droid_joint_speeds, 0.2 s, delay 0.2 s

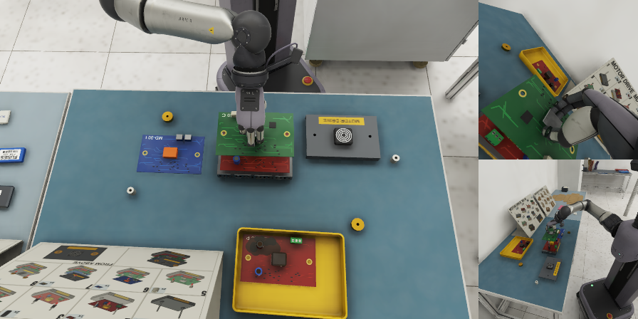R joints 144 86 48 125 -115 -85 68, 444 -322 147, 0 0 -100, 86 -52 1, 20, tips 13 21 105, 20 54 105, 5 55 105, -8 36 47. Torso joints 622. Base. Camera 711 -471 775, -34 13 -93, 47 88 -5

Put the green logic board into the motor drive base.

[-0.03, -0.01, -0.03, 0.00, -0.03, 0.04, 0.02, 0.93, 0.000, 0.000, 0.000, 0.000, 0.000, 0.000, 0.000, 0.000, 0.000, 0.000, 0.000, 0.000, 0.000, 0.000, 0.000, 0.00]
